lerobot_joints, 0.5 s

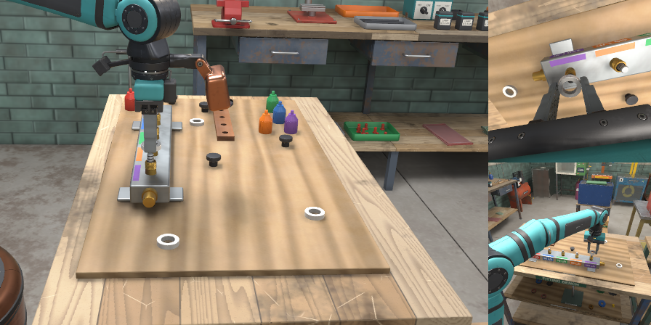R joints 25 8 89 0 83 -29, 677 -289 121, 0 0 -100, -7 100 0, 34. Camera 789 -1308 525, 5 92 -40, 100 -4 5
{"j1.pos": 25.1, "j2.pos": 8.0, "j3.pos": 89.2, "j4.pos": -0.2, "j5.pos": 82.6, "j6.pos": -29.0, "grip.pos": 31}

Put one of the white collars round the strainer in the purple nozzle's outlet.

{"j1.pos": 25.0, "j2.pos": 8.0, "j3.pos": 90.2, "j4.pos": -0.1, "j5.pos": 81.7, "j6.pos": -28.9, "grip.pos": 25}
